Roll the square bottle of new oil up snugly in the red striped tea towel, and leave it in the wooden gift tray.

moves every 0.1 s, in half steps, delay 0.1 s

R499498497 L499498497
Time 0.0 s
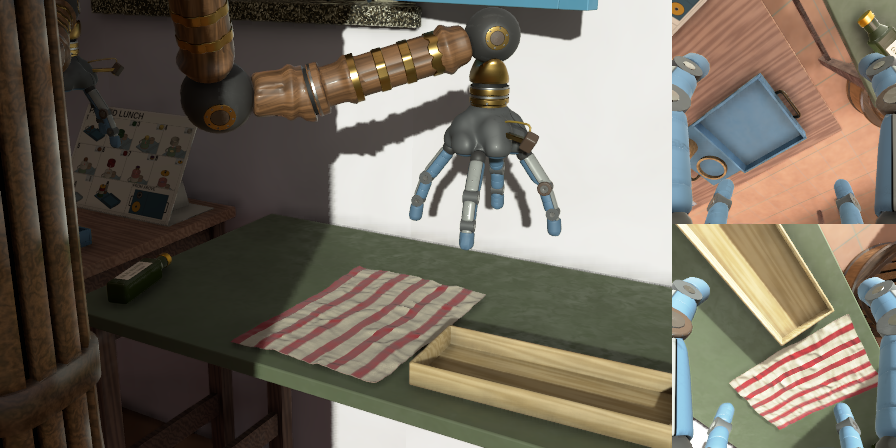C517 R554598575500600500407500537195t500390679i609500679m500609679r391500679e452547567 L351595722500600500593500462196t500610679i610500679m500390679r390500679e365539619

B500495497
B500484488
B500469478
B499458471
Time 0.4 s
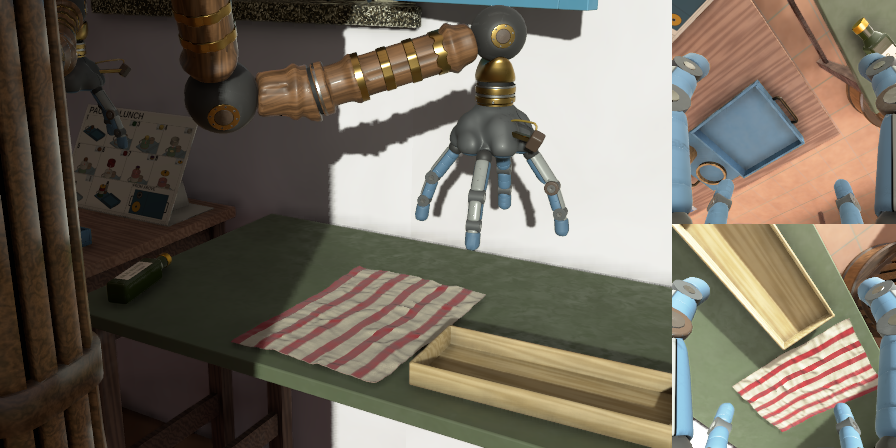C517 R558596570501600499408501540195t500390679i609500679m500609679r391500679e456547565 L358596722501600499592499460196t500610679i610500679m500390679r390500679e369539618

B499454469
B499458471
B500469478
B500485489
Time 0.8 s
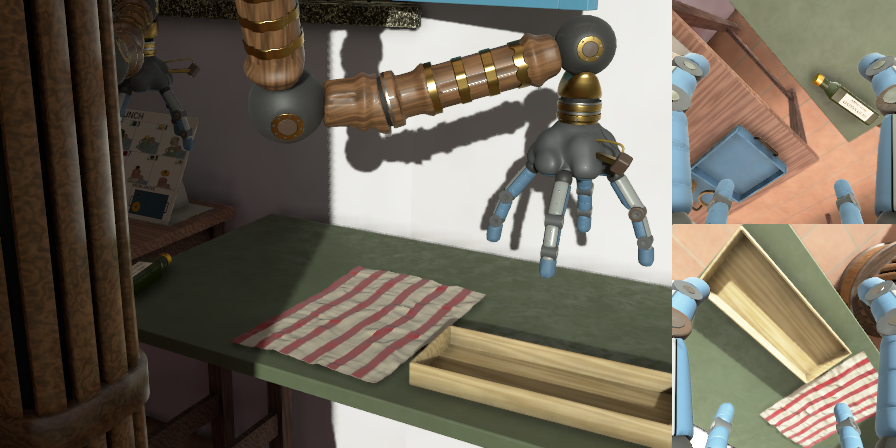C517 R583599545499600500412499548195t500390679i609500679m500609679r391500679e477547551 L397594714499600500588501452196t500610679i610500679m500390679r390500679e395539612

hold
hold
hold
hold
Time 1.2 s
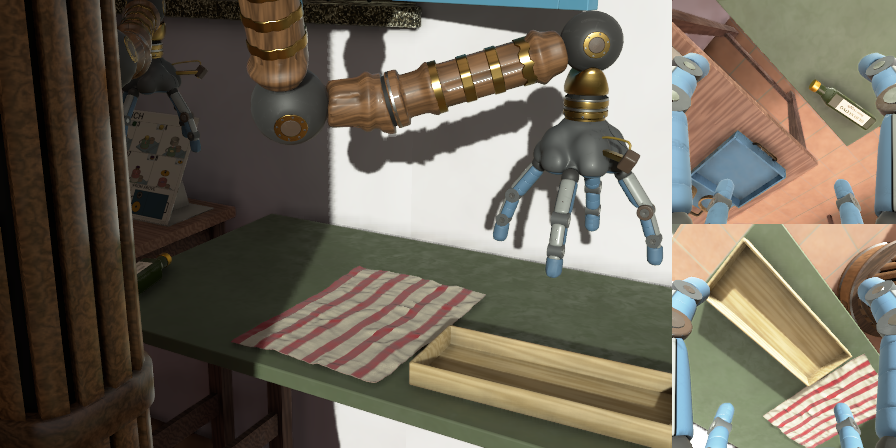C517 R581596544500600500412501548195t500390679i609500679m500609679r391500679e480548548 L397596715500600499588499452196t500610679i610500679m500390679r390500679e399539611

hold
hold
hold
hold
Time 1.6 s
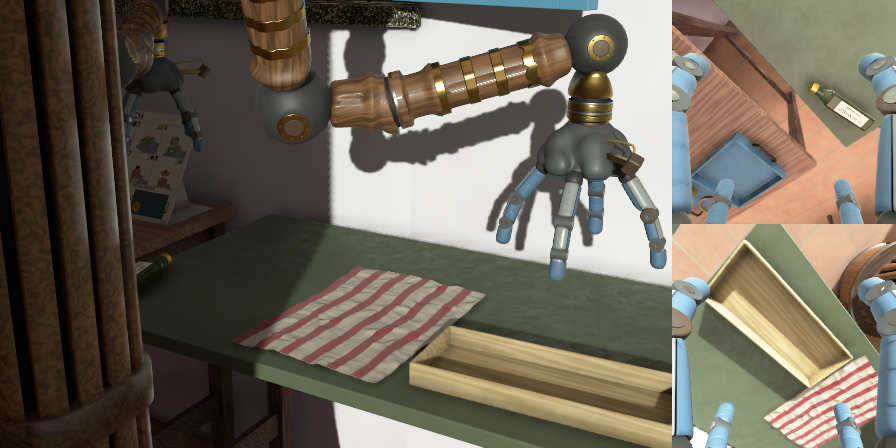C517 R583598542500600500413500549195t500390679i609500679m500609679r391500679e481547548 L400595714500600500587500451196t500610679i610500679m500390679r390500679e400539610

hold
B500500500
R496502498 L498504499
R502514496e503512503 L502512496e502510505
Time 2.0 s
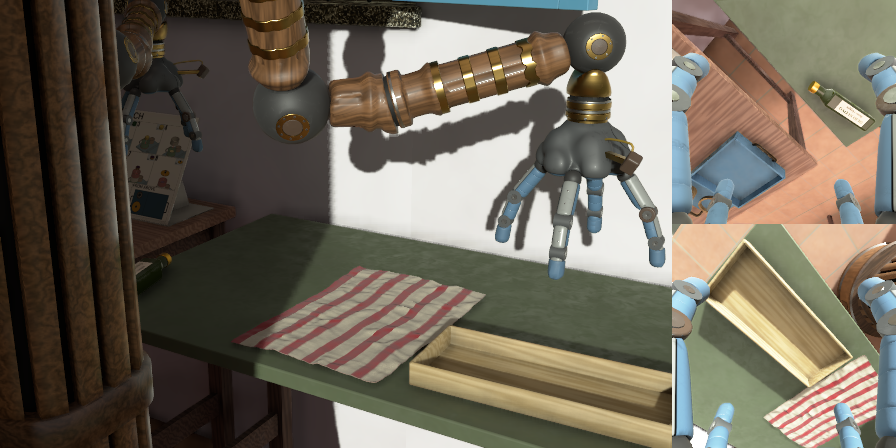C517 R582597543500600500413500549195t500390679i609500679m500609679r391500679e481547548 L398596714500600500587500451196t500610679i610500679m500390679r390500679e400539610

R502528496e505528504 L502524496e502526505
R499540497e503540503 L502536496e502538505
R498548499e502542501 L498546499e500540504
R498550499e501542498 L496550498e500540504
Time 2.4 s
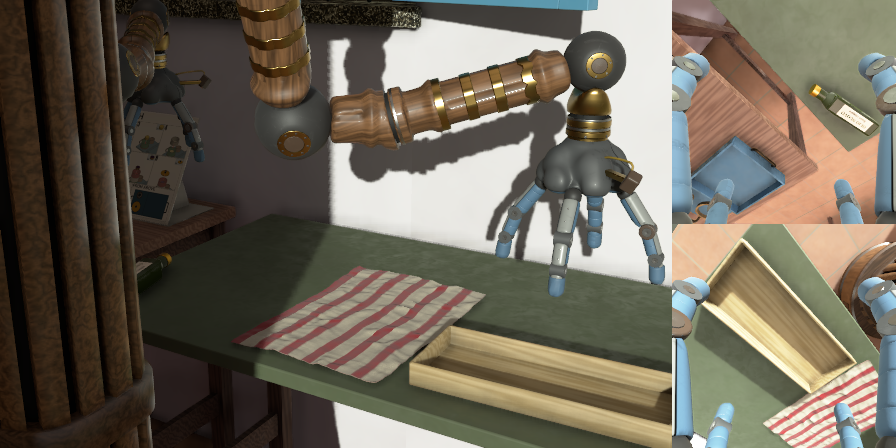C517 R583605543500600500413500549195t500390679i609500679m500609679r391500679e481553547 L399602714500600500587500451196t500610679i610500679m500390679r390500679e400545610

R498546499e501542498 L496548498e500538504
R497542497e502540501 L499542497e502538505
R497540497e503540503 L499538497e502538505
R499538497e503540503 L501538498e502538505
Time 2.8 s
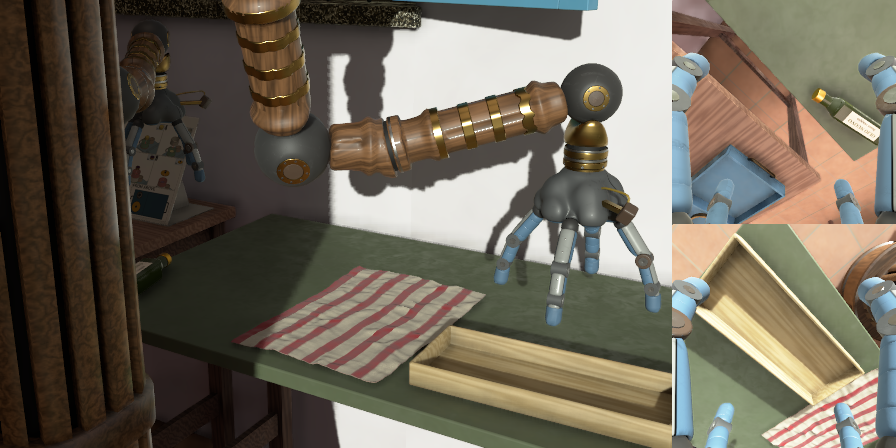C517 R583615543500600500413500549195t500390679i609500679m500609679r391500679e481562547 L399613714500600500587500451196t500610679i610500679m500390679r390500679e400554610

R498538499e503540503 L501538498e502538505
R498542499e503540503 L498540499e502538505
R498540499e503540503 L498538499e502538505
R499540497e503540503 L499540497e500538504
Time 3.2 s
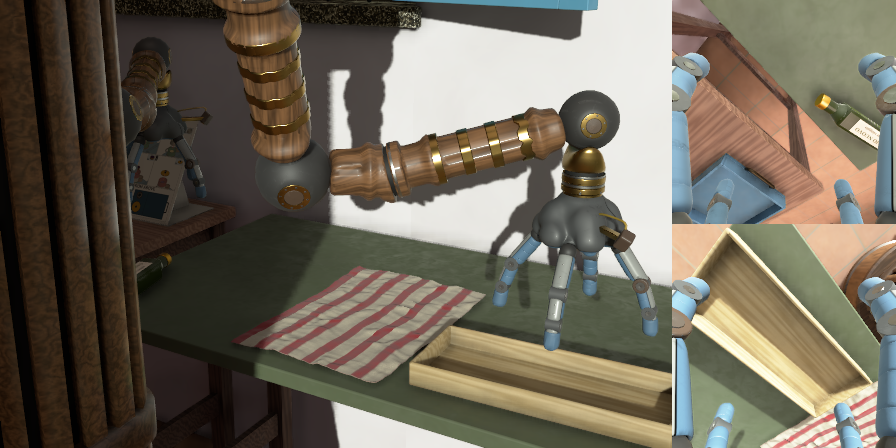C517 R583625543500600500413500549195t500390679i609500679m500609679r391500679e481574547 L399623714500600500587500451196t500610679i610500679m500390679r390500679e400566610

R499538497e503538503 L499538497e500538504
R499538497e503538503 L499538497e502536505
R498532499e505538504 L498532499e502536505
R498522499e504532506 L499520497e504530506
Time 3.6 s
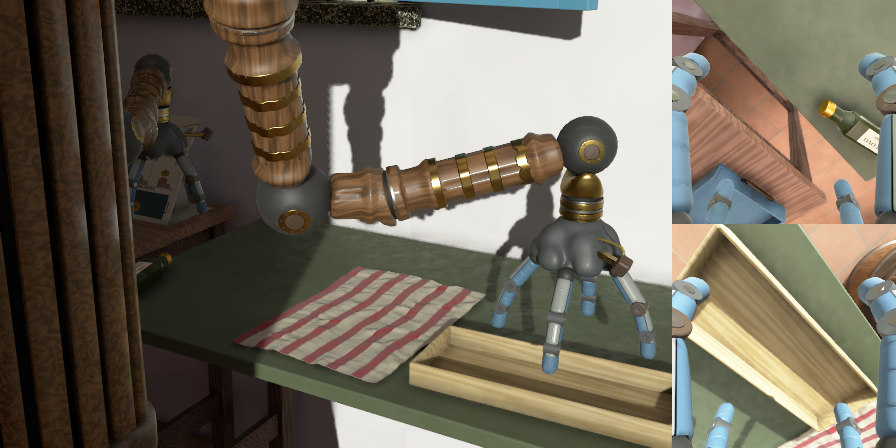C517 R583633543500600500413500549195t500390679i609500679m500609679r391500679e481581547 L399631714500600500587500451196t500610679i610500679m500390679r390500679e400572610

L499508497e504514506
hold
hold
hold
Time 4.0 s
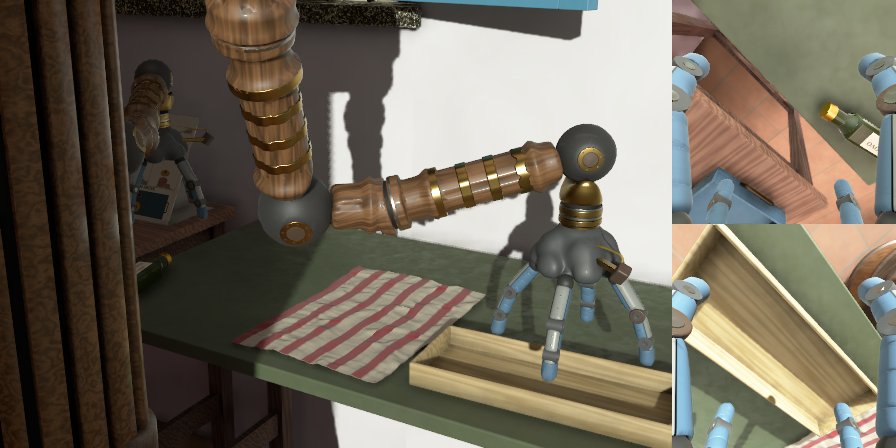C517 R583635543500600500413500549195t500390679i609500679m500609679r391500679e481585548 L399633714500600500587500451196t500610679i610500679m500390679r390500679e400577610

hold
L499500488500504500500t500497500i497500500m500503500r503500500
L498500475500510500500t500492500i491500500m500509500r509500500
L497500453500516500500t500488500i488500500m500512500r512500500
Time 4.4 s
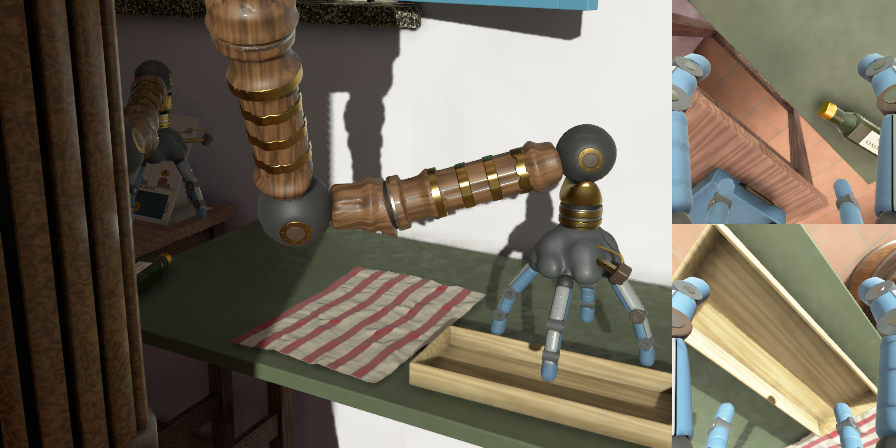C517 R583635543500600500413500549195t500390679i609500679m500609679r391500679e481585548 L399633712500600500586500448192t500606679i605500679m500395679r395500679e400578608

L494502434500524500500t500490500i489500500m500511500r511500500
L492504420500528500500t500493500i489500500m500511500r511500500
L493506412500532500500t500495500i489500500m500511500r511500500
L494506410498534499500t500495500i489500500m500511500r511500500
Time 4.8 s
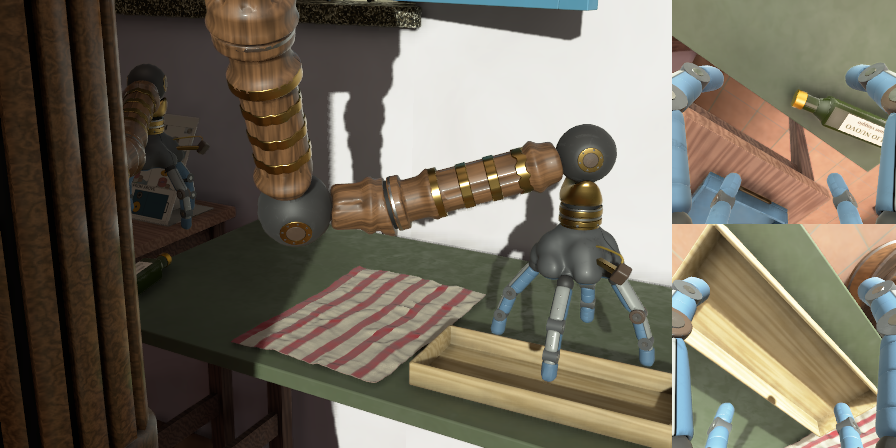C517 R583635543500600500413500549195t500390679i609500679m500609679r391500679e481585548 L398633698500600501575501434168t500595679i592500679m500408679r408500679e396585598

L493506412498532499500t500494500i489500500m500511500r511500500
L493506412498532499500t500492500i489500500m500511500r511500500
L493508412498532499500t500491500i489500500m500511500r511500500
L494518421498524499500t500491500i488500500m500512500r512500500
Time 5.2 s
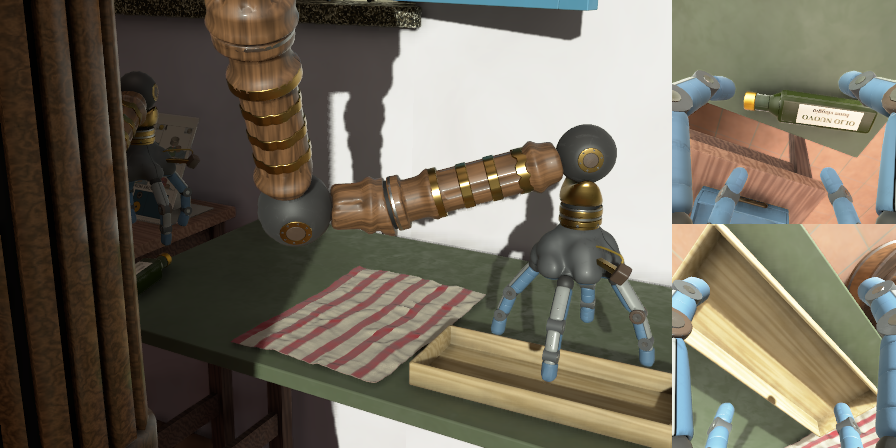C517 R583635543500600500413500549195t500390679i609500679m500609679r391500679e481585548 L397635676500600501554501416142t500584679i577500679m500423679r423500679e382595577

L494528434497516501500t500491500i495500500m500505500r505500500
L495526456t500491500i495500500m500505500r505500500
L497520477t500491500i496500500m500504500r504500500
L500510489t500497500i498500500m500502500r502500500
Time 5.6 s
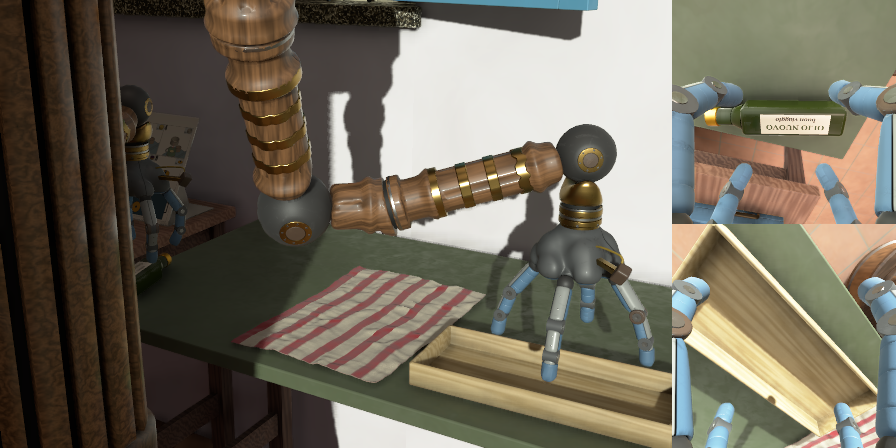C517 R583635543500600500413500549195t500390679i609500679m500609679r391500679e481585548 L396639667499600501548501412125t500574679i570500679m500430679r430500679e374597569

L498504495t500494499i486500498m500514498r514500498
Lt500498500i499500500m500501500r501500500
Lt500494499i494500499m500506499r506500499
Lt500499500i506500501m500494501r494500501
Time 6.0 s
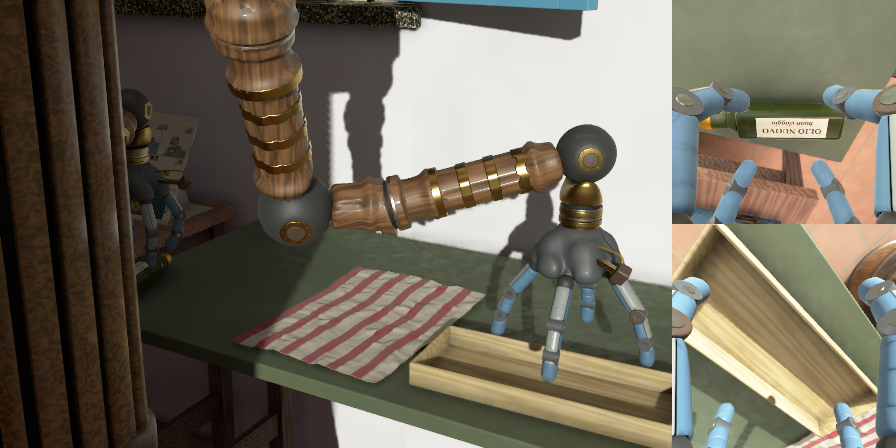C517 R583635543500600500413500549195t500390679i609500679m500609679r391500679e481585548 L396641666499600500548501412112t500569679i563500678m500437679r437500678e373597568

Lt500499500
hold
L499498497
hold
hold
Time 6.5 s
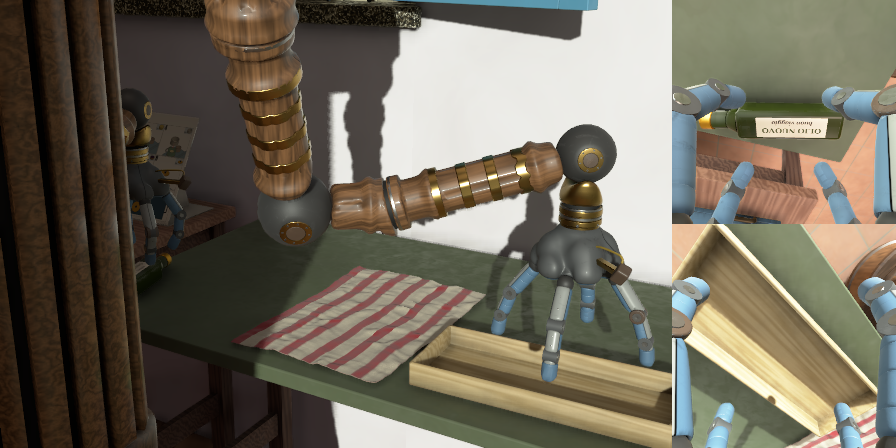C517 R583635543500600500413500549195t500390679i609500679m500609679r391500679e481585548 L396640666499600500548500412115t500567679i567500679m500433679r433500679e373597568

hold
L498508499
L497520501
L496534500
L496542500
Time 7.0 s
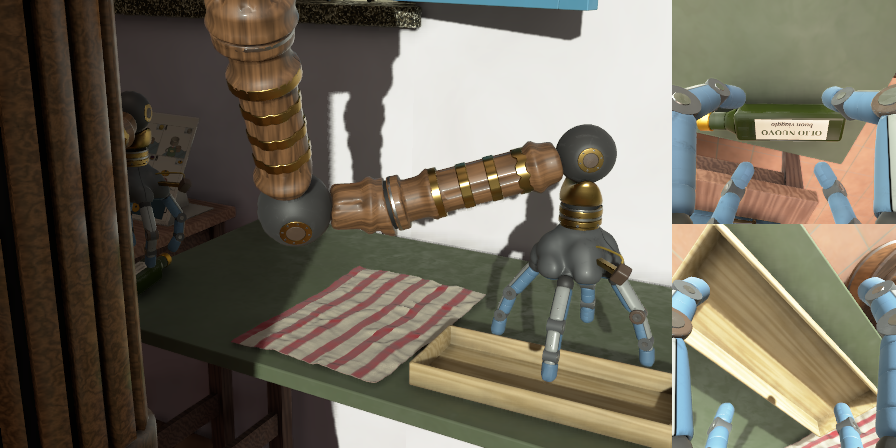C517 R583635543500600500413500549195t500390679i609500679m500609679r391500679e481585548 L396643666499600500548500412115t500567679i567500679m500433679r433500679e373597567

L496546500
L497544501t500497500i497500500m500503500r503500500
L498534499t500492500i491500500m500509500r509500500
L496524498t500488500i488500500m500512500r512500500
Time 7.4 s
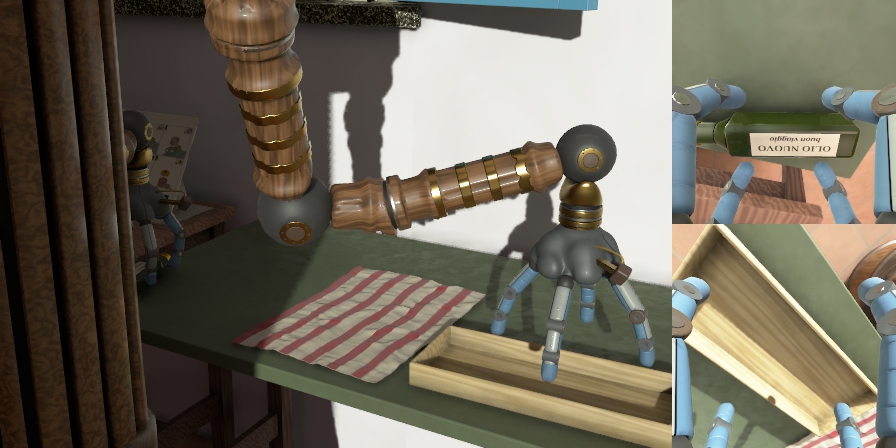C517 R583635543500600500413500549195t500390679i609500679m500609679r391500679e481585548 L396652666499600500548500412114t500566679i567500679m500433679r433500679e371598566

L496512498t500488500i488500500m500512500r512500500
Lt500488500i487500500m500513500r513500500
Lt500488500i487500500m500513500r508500500
Lt500492500i491500499m500502499r502500499
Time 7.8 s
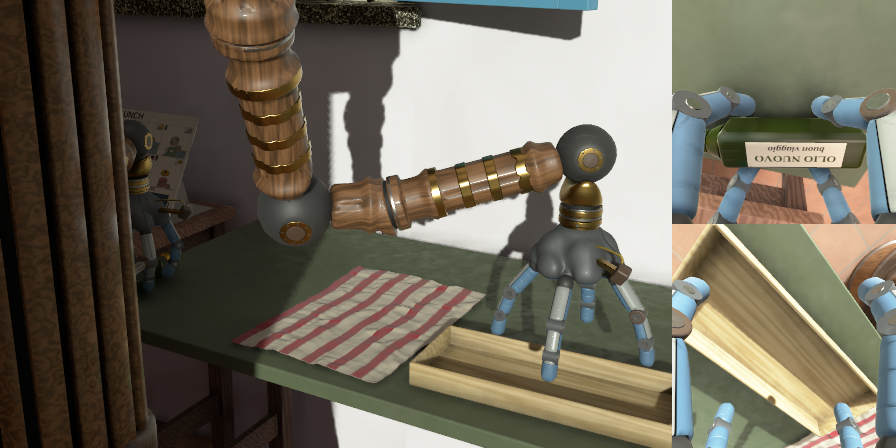C517 R583635543500600500413500549195t500390679i609500679m500609679r391500679e481585548 L395656666499600500548500412086t500552679i553500679m500447679r446500680e371598566

L501500498t500496498i492500496m500509496r510500496
Lt500489494i480500491m500523490r524500491
L501498498t500479489i468500484m501537483r538500483
Lt500479489i467499483m502535483r535501483
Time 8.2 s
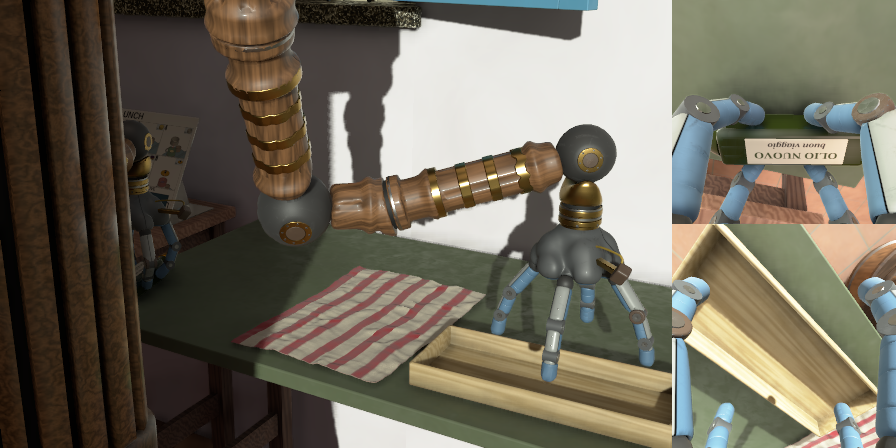C517 R583635543500600500413500549195t500390679i609500679m500609679r391500679e481585548 L395656666499600500548500412066t500542677i541501676m499456677r456499677e371598566

Lt500479490i471495485m505529486r529505486
Li473492486m507525488r526509488
Li473491486r526511488
Li473490486m508526488r526512488
L498494499r526513487
L498492499i473489486m509526488r526514487
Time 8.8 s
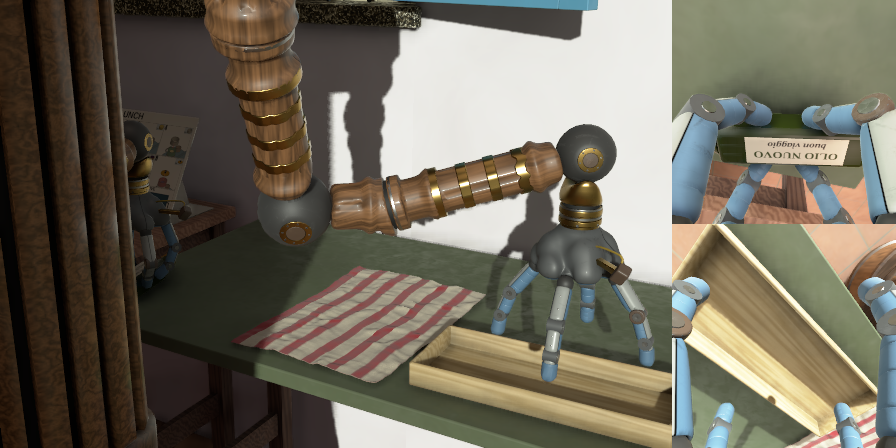C517 R583635543500600500413500549195t500390679i609500679m500609679r391500679e481585548 L395656666499600500548500412057t500540675i537505675m496463675r462494675e371598566

hold
Li472488486m511526487r526516487
hold
Li472487485r526518487
Rt500505500i495500500m500495500r505500500 L503490497501504498500
Rt500511500i489500500m500489500r511500500 L511480494501508498500i472486485m513525487r526519487
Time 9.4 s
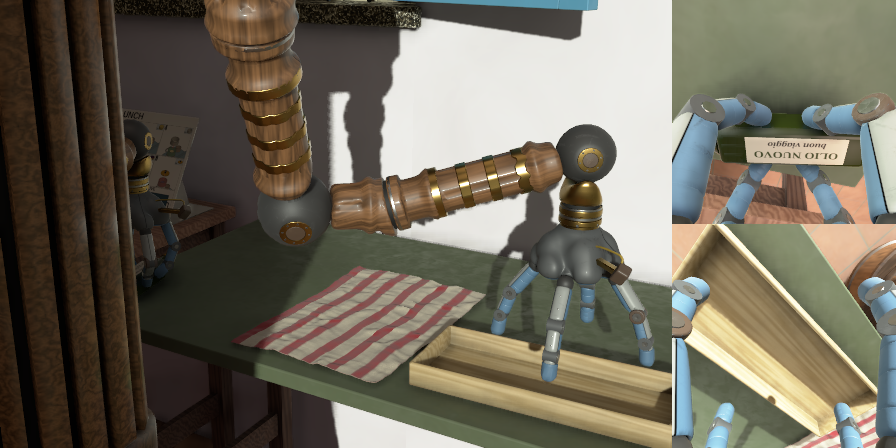C517 R583635543500600500413500549195t500390679i609500679m500609679r391500679e481585548 L395656666499600500548500412058t500540675i537505675m495463675r462495675e371598566

Rt500511500i489500500m500489500r511500500 L522466490500514500500
Rt500509500i489500500m500489500r511500500 L538446484500522500500i471485484r526521486
Rt500506500i489500500m500489500r511500500 L553442480500528500500
Rt500505500i489500500m500489500r511500500 L562454475499534502500i471484484m514525487r525522486
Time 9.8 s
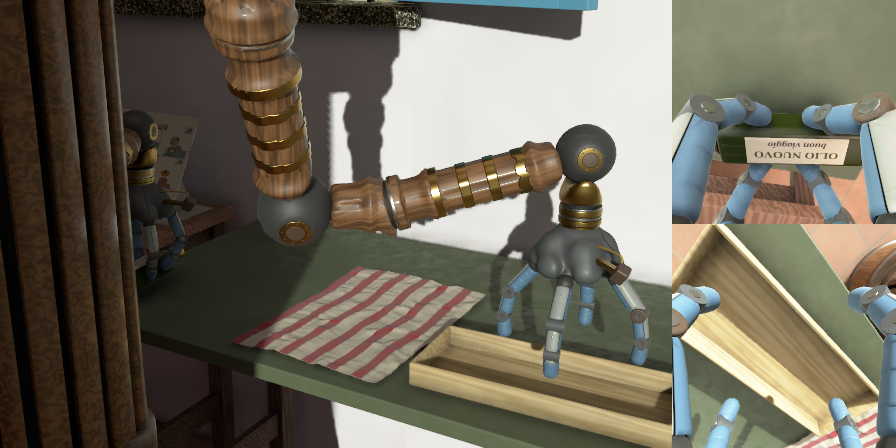C517 R583635543500600500413500549173t500403679i596500679m500596679r404500679e481585548 L400649665500600500538500407058t500540675i537505675m495463675r462495675e371598566

Rt500506500i489500500m500489500r511500500 L569472474499536502500
Rt500507500i489500500m500489500r511500500 L573486473498536499500t500479490i471483483m516525487r525524486
Rt500508500i489500500m500489500r511500500 L574494472498536499500
Rt500508500i489500500m500489500r511500500 L574496472501536498500
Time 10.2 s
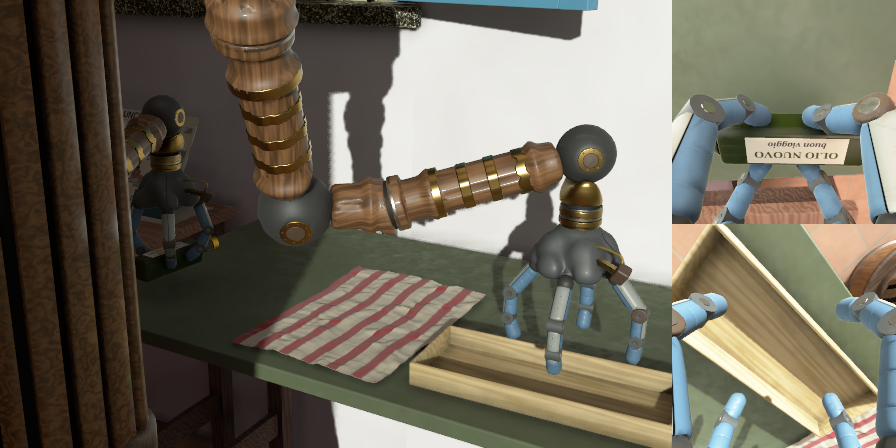C517 R583635543500600500413500549151t500411679i582500679m500582679r418500679e481585548 L415643659499600500513500401058t500540675i537505675m495463675r462496675e375597567

Rt500509500i489500500m500489500r511500500 L574496472501536498500i470482483m517524488r525525486
Rt500509500i489500500m500489500r511500500 L574496472500538500500
Rt500509500i488500500m500488500r512500500 L574496472500536500500i470481482m518525487
Rt500509500i488500500m500488500r512500500 L576496472498536499500
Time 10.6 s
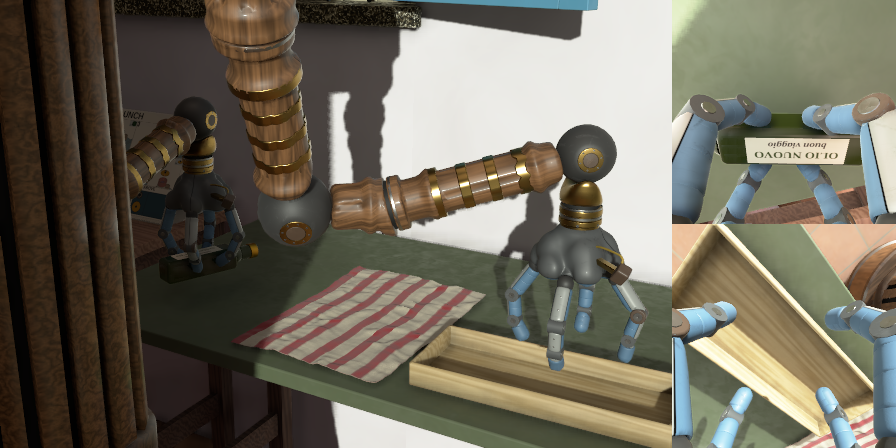C517 R583635543500600500413500549127t500422679i569500679m500569679r431500679e481585548 L432643654499600500484500401058t500540675i537505675m495463675r462496675e379597567

Rt500510500i488500500m500488500r512500500 L576496472499536497500
Rt500512500i487500500m500487500r513500500 L574496472501536498500i469480482m519525487r524525486
Rt500512500i487500500m500487500r513500500 L574496472501536498500
Rt500512500i487500500m500487500r513500500 L577496471500536500500m520525486
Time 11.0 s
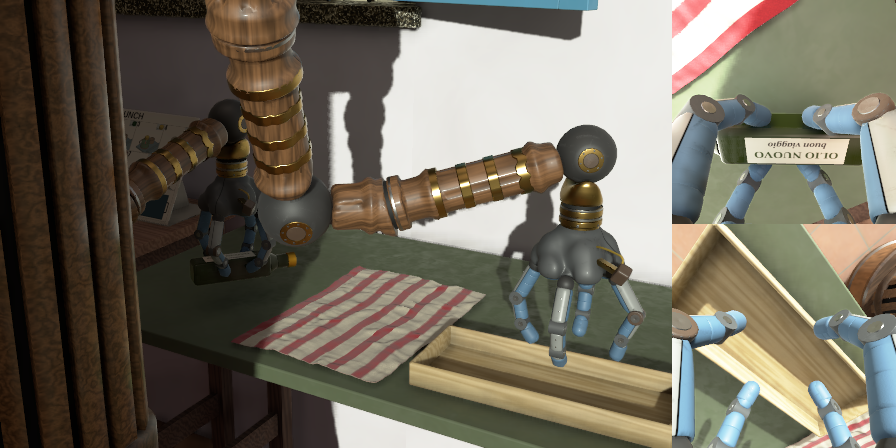C517 R583635543500600500413500549099t500435679i554500679m500554679r446500679e481585548 L449643648499600500458500409058t500540675i537504675m495463675r462496675e384596569

Rt500513500i487500500m500487500r513500500 L579498470500536500500
Rt500513499i487500499m500487499r513500499 L578496471499536497500i469479481m521525486e547488508
Rt500513499i493500499m500493499r507500499 L578496471499536497500
Rt500513500i494500500m500494500r506500500 L579496470501536498500
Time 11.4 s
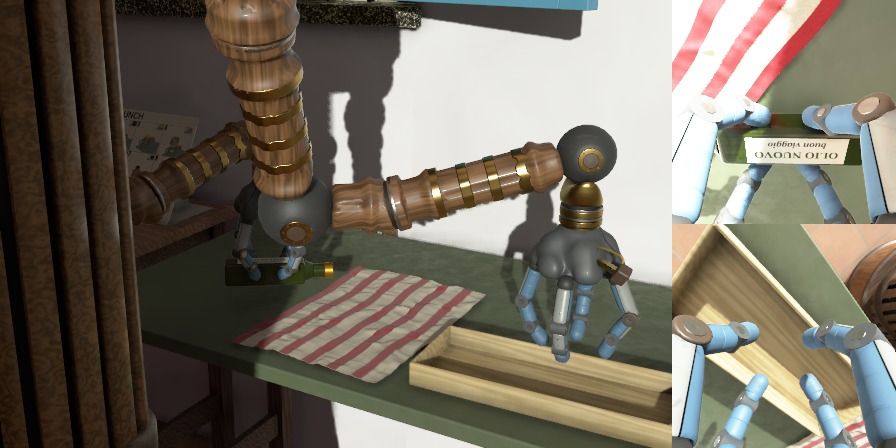C517 R583635543500600500413500549066t500452679i538500679m500538679r462500679e481585548 L466643642499600500435500424058t500540675i537504675m495463675r462496675e393594571

R491498500500504500500t500511500 L577496471500536500500i470478482m523525486r523525487
R477500503500512500500t500502499i493500498m500493498r507500498 L577498469500538500500
R462500507500522500500t500510495i481500491m500481491r519500491 L577498471501536498500
R446502509500530500500t500501500i498500499m500498499r502500499e452492520 L577498471499536497500
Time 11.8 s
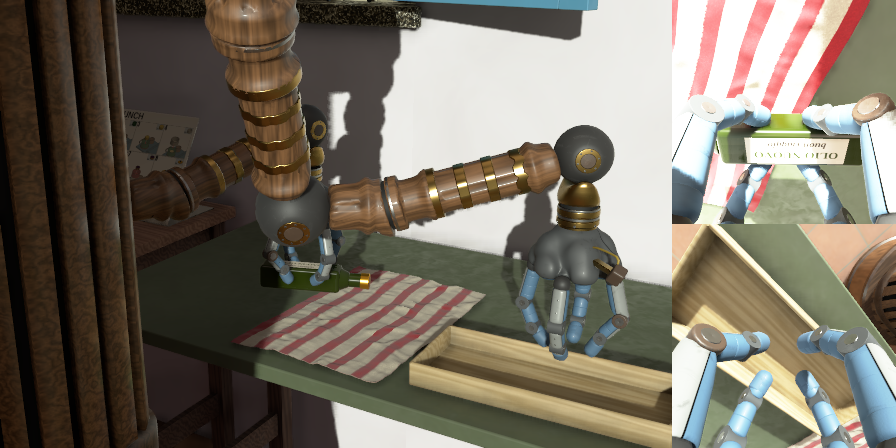C517 R580635543500600500416500554045t500465678i530500678m500530678r470500678e477585548 L486644635499600500414499449058t500540675i537504675m496463675r462496675e405590573

R437502514500536500500t500508498i492500497m500492497r508500497e441484529 L570506474499534497500
R434504515500538500500t500512495i487500493m500487493r513500493e440480532 L558522478501530498500i470477482m523526485
R435504513499538502500t500498502i508500503m500508503r492500503e441476535 L543532482501524498500
R433504512499536502500t500493504e442472536 L530536487501518498500
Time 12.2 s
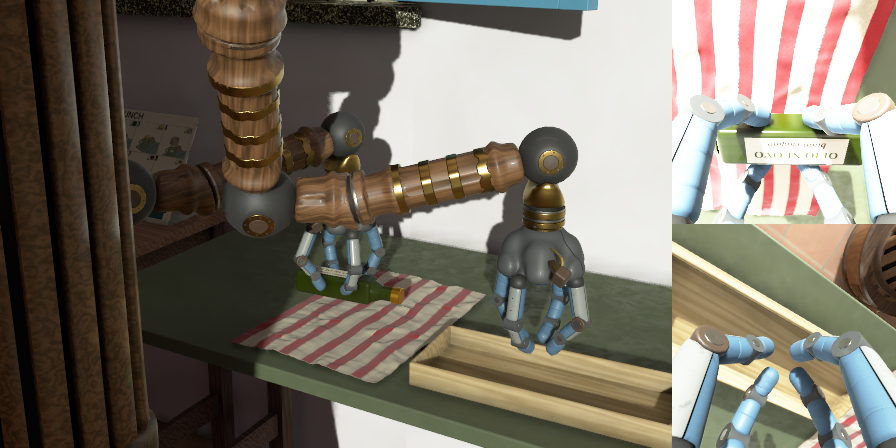C517 R569636546501600501431500572024t500475675i519500673m500519673r481500673e466582553 L500647630499600500405499469058t500540675i537504675m496463675r462496675e412586575

R435502513499536502500i515500507m500515507r485500507e442466538 L517532492499510497500i471476482
R433504512499538502500e444464538 L503522497499504497500
R448502509499530502500e459464539 L498510499
R474500504e486468537
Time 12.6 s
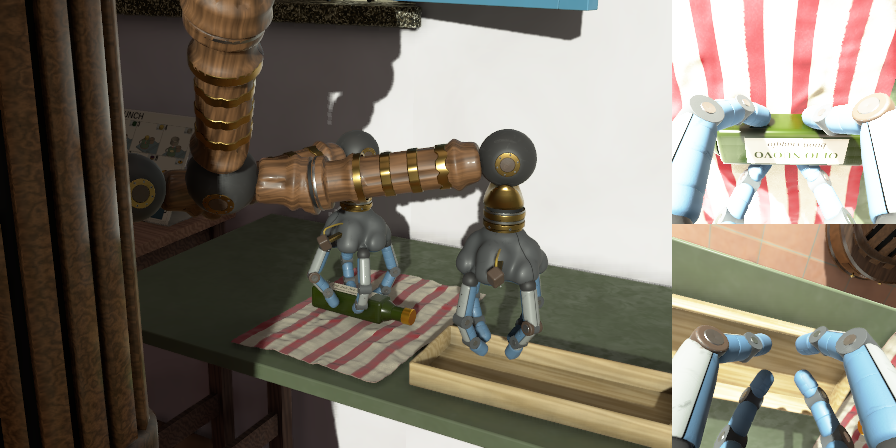C517 R554638549501600501457500590044t500468679i532500679m500532679r468500679e449574562 L505655628499600500402499478058t500540675i537504675m496463675r462496675e415585576

Re506472536
Re511472535
R496498500500502500500e506470536 L498498499t500484493i476481487m518523489r520520490
R474500504500516500500e485464533 Lt500494498i491496497m507509497r508504498
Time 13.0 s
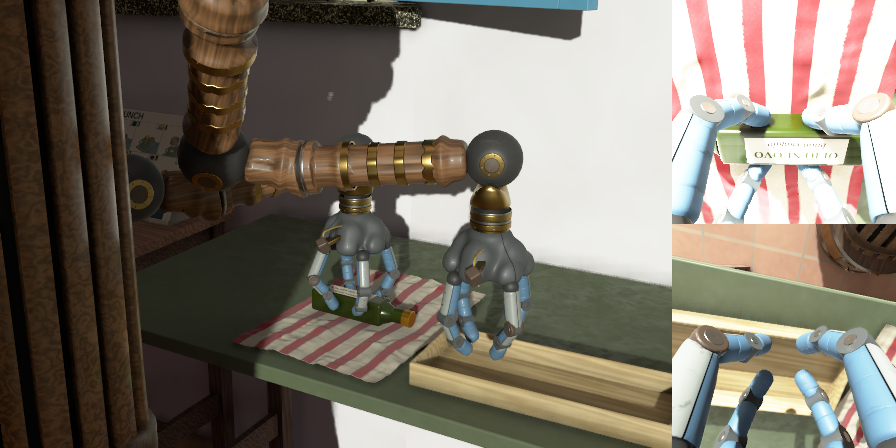C517 R552638549500600500459500591044t500468679i532500679m500532679r468500679e450567570 L505655628500600500402500478058t500540675i537504675m496463675r462496675e415585576

R450502508498528499500e460460530 Lt500501500i501500500m500499500r499500500
R448500509498528499500 Lt500501500
R459500508500522500500 Lt500502500i501498500m500499500r498502500
R479500504500512500500 Lt500502500i502498500m501498500r498502500
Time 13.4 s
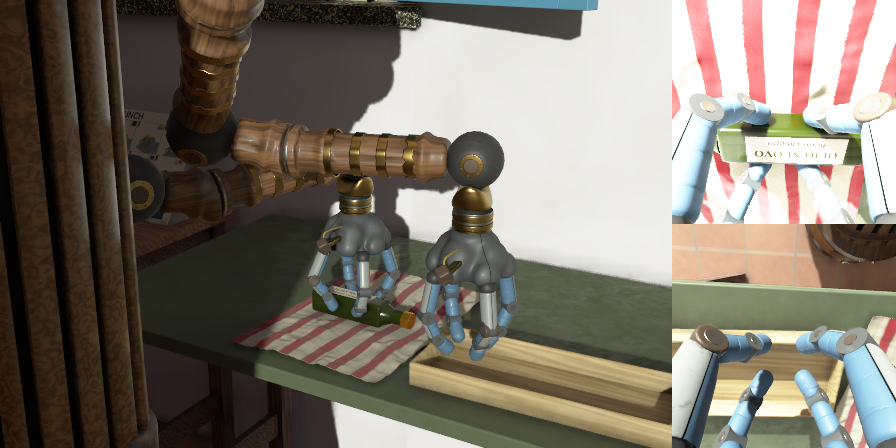C517 R545639551500600500474500597044t500468679i532500679m500532679r468500679e443561574 L505656628500600500402500478062t500542676i539506675m495461676r460494676e415585576

Lt500505500i506498500m502494500r494502500
Lt500515502i517496502m504483502r485504502
Lt500513502i520495502r484505502
Lt500508502i512497502m503489502r489503502
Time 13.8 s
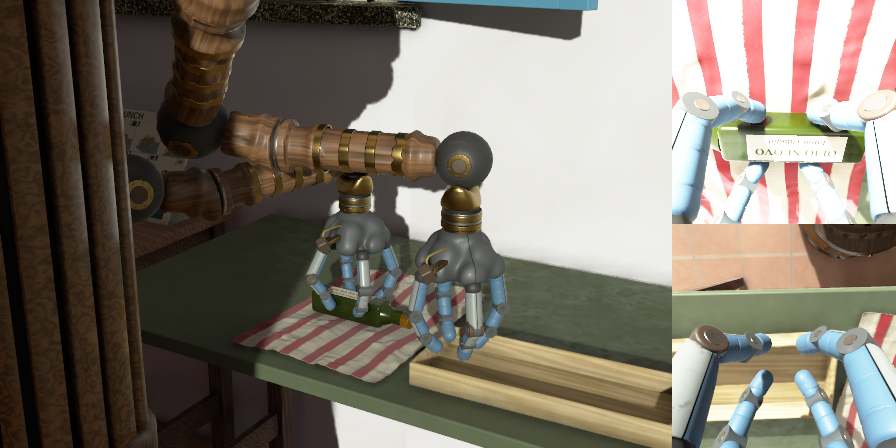C517 R542639551500600500480500598044t500468679i532500679m500532679r468500679e441559575 L505655628500600500402500478084t500553677i550502677m498450677r449497677e415585576

hold
R496496498 L496500498t500501501i500500501m501498501
L496502500i500500501
hold
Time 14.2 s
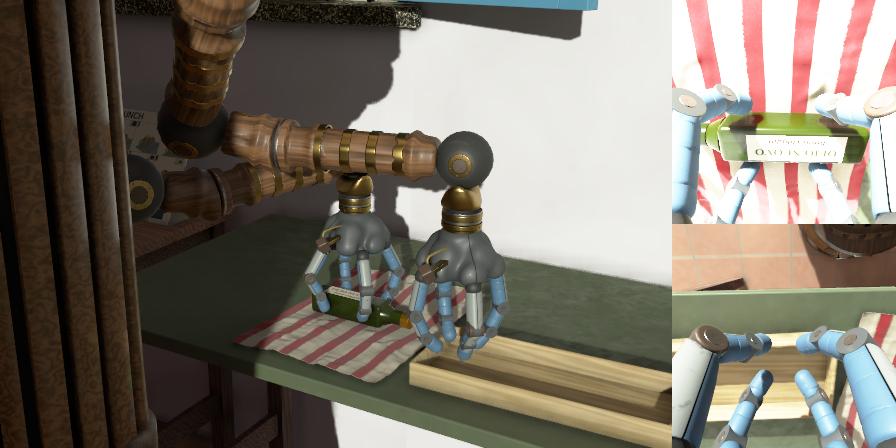C517 R542639551500600500480500598044t500468679i532500679m500532679r468500679e441559575 L505656628500600500402500478096t500558679i558500678m500443679r442499678e415585576

R496498498 Lr500501500
hold
hold
L499486497
L497470497
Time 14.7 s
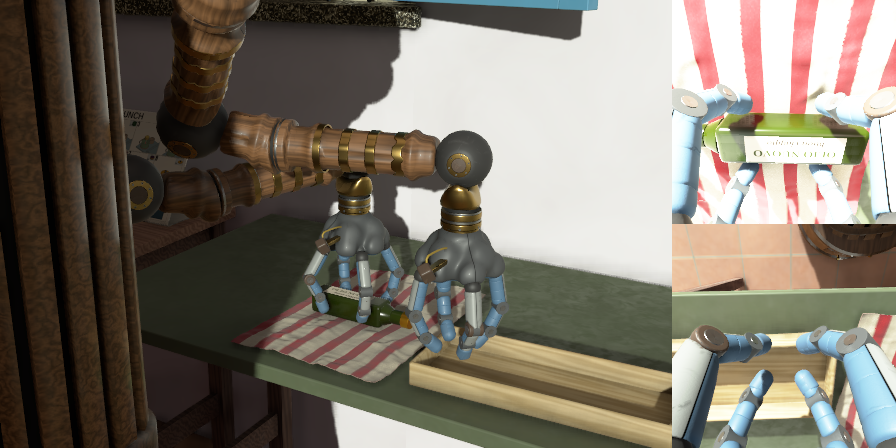C517 R542638551500600500479500598044t500468679i532500679m500532679r468500679e441559575 L504656628500600500403500478096t500558679i558500679m500442679r442500678e414585576

R489500504 L496448498
R480502511 L491434496t500497500i497500500m500503500r502500501
R463506523 L463446479t500491500i492500500m500508500r508500501
R446512533 L432470461t500488500i488500500m500512500r512500500
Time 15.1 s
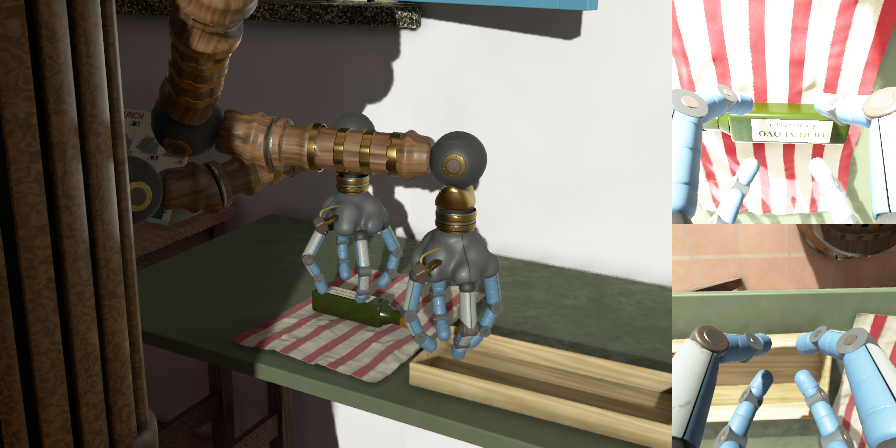C517 R539639553500600500480500598044t500468679i532500679m500532679r468500679e439558575 L503644627500600500403500478093t500556679i557500679m500444679r443500679e414586575

R430514543e436462500 L413490450500502500500t500488500i488500500m500512500r513500500
R423514549 L405500447t500488500i488500500m500512500r513500500
R421516550 L404508444499502502500t500488500i488500500m500512500r512500500
R423520549 L408514446t500494500i488500500m500511500r511500500
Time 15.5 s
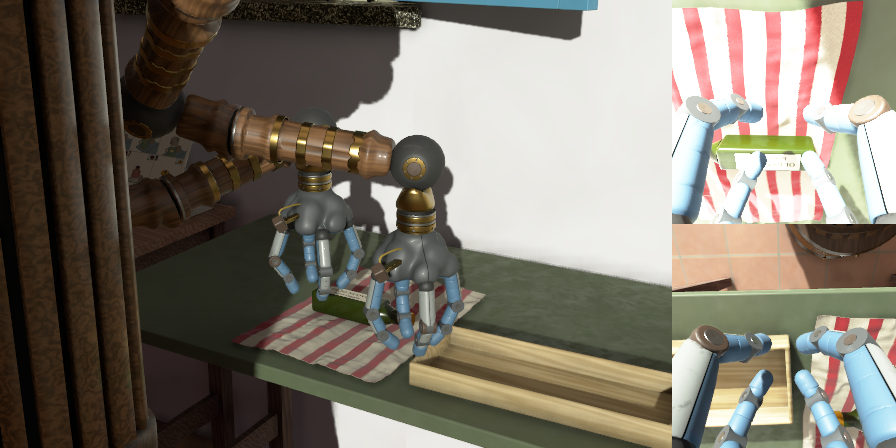C517 R522643564500600500479500598044t500468679i532500679m500532679r468500679e421549573 L482642615501600501402501479059t500538679i540500679m500460679r460500679e393594566

R431522546e447466492 L421524452t500494500i495500500m500505500r506500500
R442524538e459470493 L433534459t500499499r502500499
R455534528 L445544467t500492497i492500496m500508496r509500496
R470540519 L453546473t500499500i497500500m500502500r502500500
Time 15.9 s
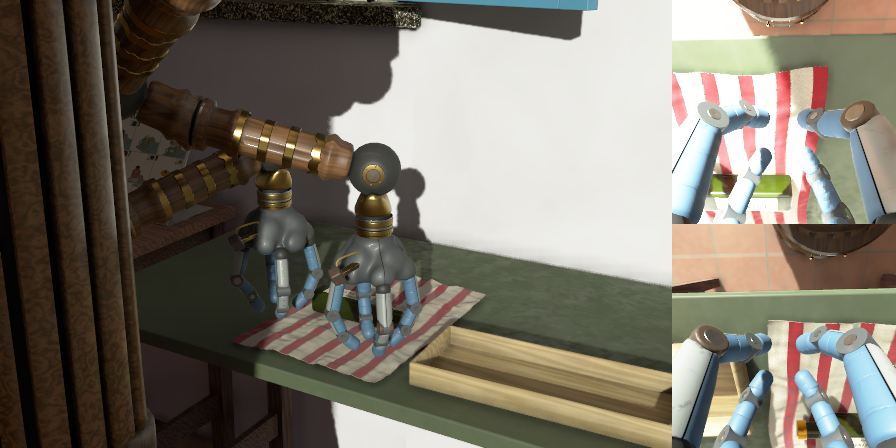C517 R510648572500600500480500598044t500468679i532500679m500532679r468500679e412544571 L468648607500600500402501479049t500533678i535500679m500465679r467500679e380597560

R483536510 L466538478t500496499i493500498m500507498r507500498
R491524505 L478524486t500491496i487500494m500514494r513500494
R496512500 L489512491t500502501i502500501m500498501r497500501
hold
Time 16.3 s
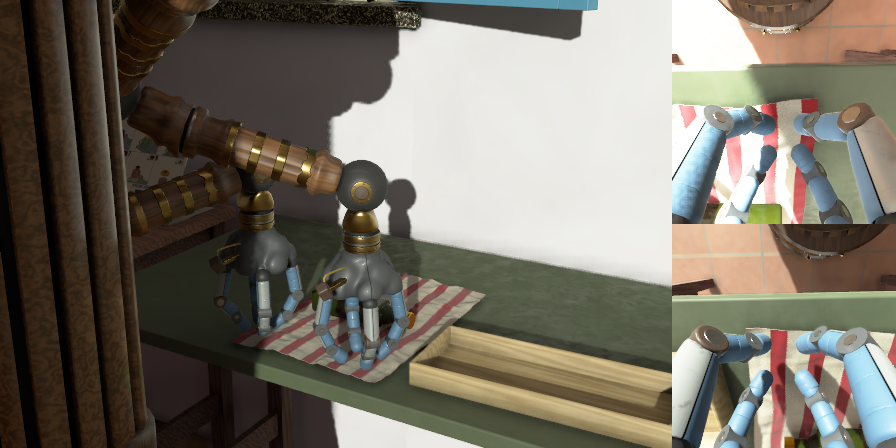C517 R506655574500600500479500598044t500468679i532500679m500532679r468500679e410544569 L462655604500600500402500479029t500525675i523500674m500477674r478500674e370598557

hold
Lt500502501
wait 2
L503498499
R502500496
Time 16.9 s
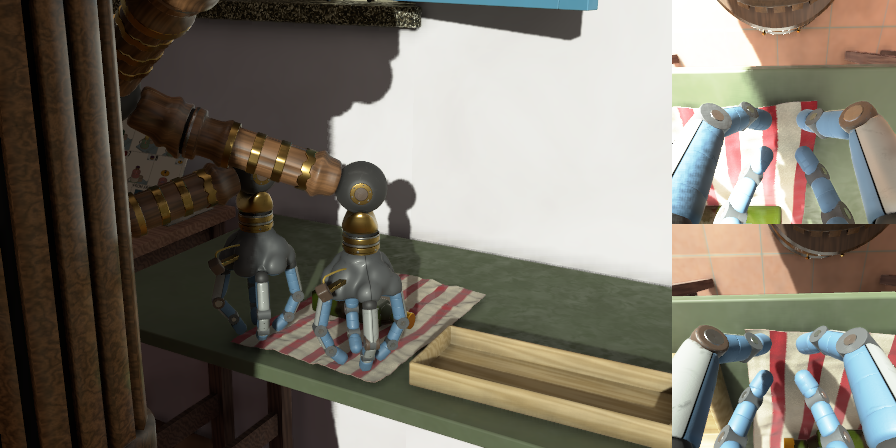C517 R506655574500600500479500598044t500468679i532500679m500532679r468500679e410545569 L462655603500600500402500479045t500532679i532500679m500468679r468500679e370598556

hold
R501500498
hold
hold
R501500498 L500502496
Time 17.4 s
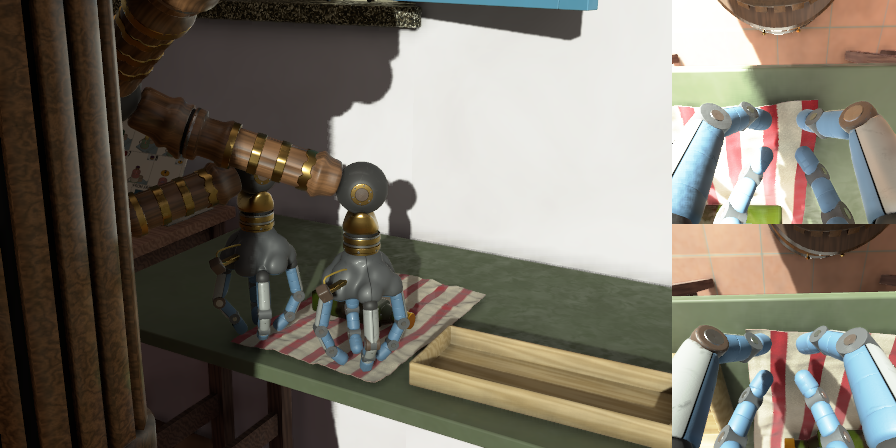C517 R506655574500600500479500598044t500468679i532500679m500532679r468500679e410545569 L462655603500600500402500479045t500532679i532500679m500468679r468500679e370598557

R501504498 L498506495
R500508500 L496508494
R500508500 L494508493
R501508498 L495508491
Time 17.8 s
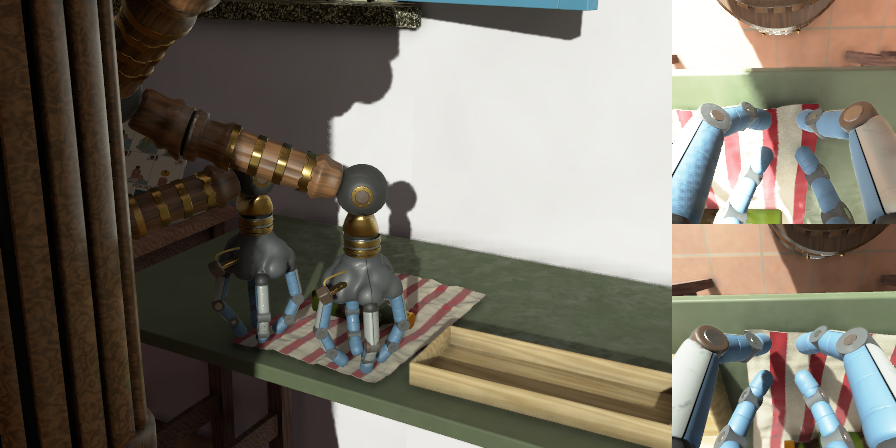C517 R506657575500600500479500598044t500468679i532500679m500532679r468500679e411545569 L461657603500600500402500479045t500532679i532500679m500468679r468500679e370598556

R501508498 L496508494
R501508498 L499508497
R501508498 L501508498
R501510498 L501508498
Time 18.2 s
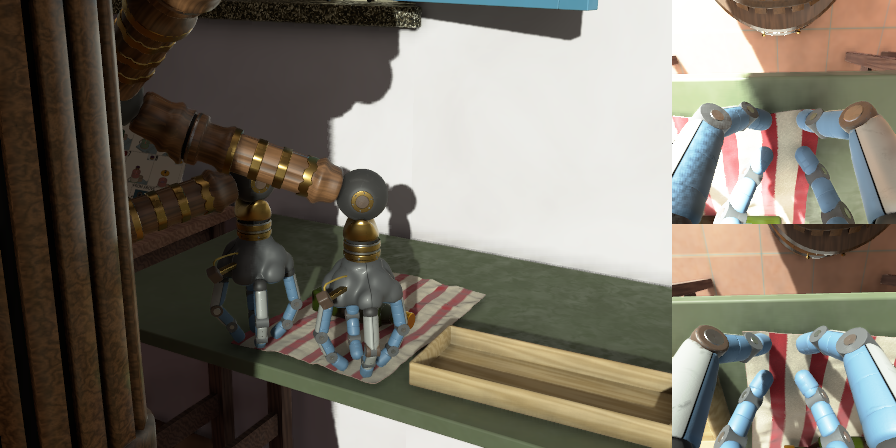C517 R507659575500600500480500598044t500468679i532500679m500532679r468500679e411546568 L461659602500600500402500479045t500532679i532500679m500468679r468500679e368598556

R501510498 L501510498
R499510497 L499510497
R501500498 L501498498
L501498498
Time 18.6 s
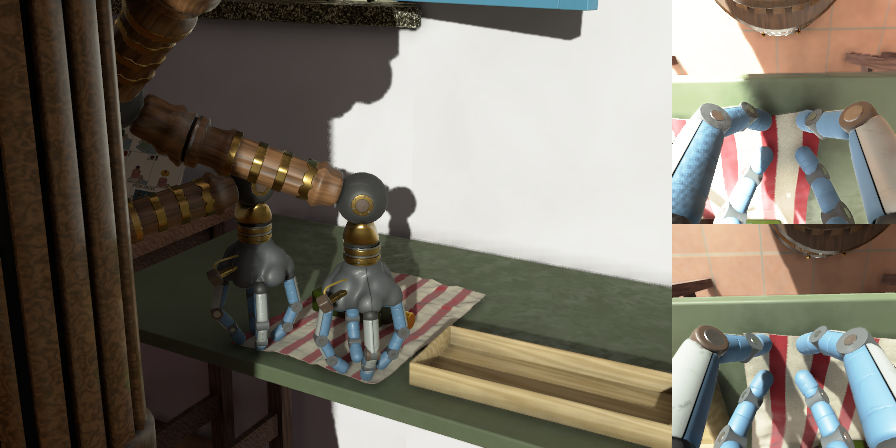C517 R507660575500600500480500598044t500468679i532500679m500532679r468500679e412547568 L461660602500600500402500479044t500532679i532500678m500468679r468500679e369598556

R501500498
hold
Ri501500500
Rr499500500
hold
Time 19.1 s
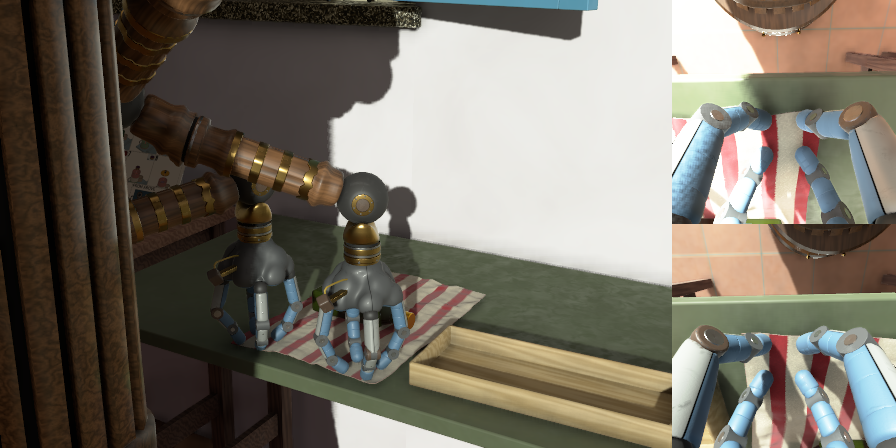C517 R507660575500600500479500598044t500468679i532500679m500532679r468500679e412547568 L461660602500600500402500479045t500532679i532500679m500468679r468500679e369598556

R501504498 L499502497
R500506500t500503500i497500500m500496500r504500500 L501504498t500496500i497500500m500503500r503500500
R499506502t500504500i496500500m500495500 L504504500t500495500i496500500m500504500r504500500
R499506506t500504500i496500500m500495500r505500500 L508504501i496500500m500504500r505500500
R499506508t500504500i496500500m500495500r505500500 L510504502t500496500i496500500m500505500r505500500
R499506508t500504500i496500500m500495500r504500500 L510504502t500496500i496500500m500505500r505500500
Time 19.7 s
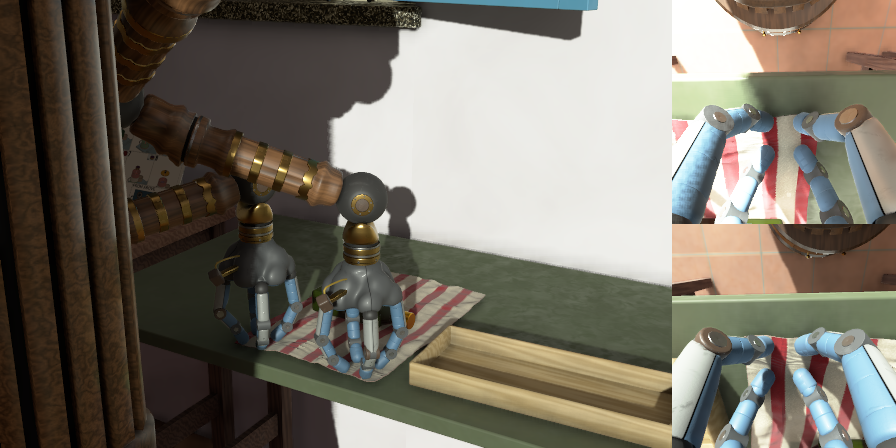C517 R506660575500600500479500598036t500472678i529500678m500528679r472500679e412547568 L462660602500600500402500479037t500527678i528500678m500471679r471500679e369598556

R499506508i496500500m500496500r504500500 L510504502t500496501i496500501m500505500r505500500
R500504509t500503501i496500501m500496501r504501501 L510504502t500497501i496500501m500505500r505500500
R500504509t500503501i497500501m499496501r504501501 L510504502t500496500i496499500m500505500r505500500
R499506508t500504500i496501500m499496500r504501500 L510504502t500495500i495499500m501505500r505500500
